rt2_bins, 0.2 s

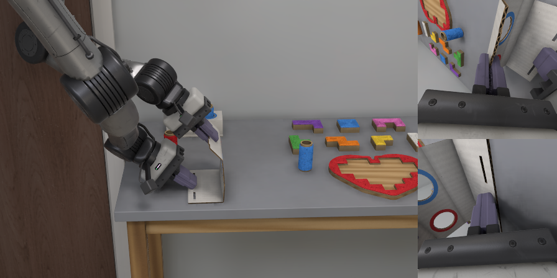R 314 102 15, 78 14 -60, -60 -11 -80, 0. L 361 109 126, 66 12 -74, -73 -14 -67, 2. Base. Camera 545 -1085 685, -14 89 -42, 99 15 -1

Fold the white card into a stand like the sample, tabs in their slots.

0 128 128 128 128 128 128 254 131 128 122 128 128 128 254 128 128 128
